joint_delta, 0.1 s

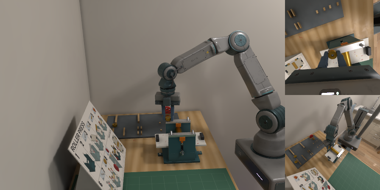R joints 60 29 65 100 152 -70 122, 523 -99 159, -1 0 -100, -94 33 1, 26. Torso joints 401. Base. Camera 790 1139 753, -11 -93 -35, -99 14 -4

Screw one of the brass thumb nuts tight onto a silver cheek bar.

R495499495499502500522510 B500500500
